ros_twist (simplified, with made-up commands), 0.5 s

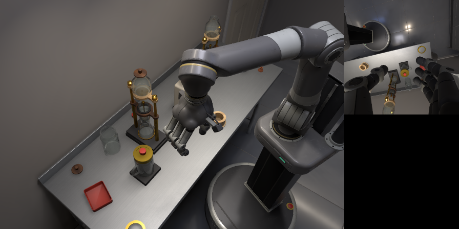R 549 -44 1355, 0 0 -100, 100 7 0, 70, tips 0 -48 176, 30 45 178, 0 46 178, -30 45 178. Base. Camera 871 348 2064, -34 -54 -77, -85 53 1

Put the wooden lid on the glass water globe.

twist: {linear: {x: 0.000, y: -0.002, z: 0.000}, angular: {x: 0.00, y: 0.00, z: 0.00}}
gripper: {position: 0.070}
thumb: {thumb_x: 0.000, thumb_y: 0.000, thumb_z: 0.000}
index: {index_x: 0.000, index_y: 0.000, index_z: 0.000}
middle: {middle_x: 0.000, middle_y: 0.000, middle_z: 0.000}
ring: {ring_x: 0.000, ring_y: 0.000, ring_z: 0.000}
cmd_vel: {linear: {x: 0.173, y: -0.026}, angular: {z: -0.619}}
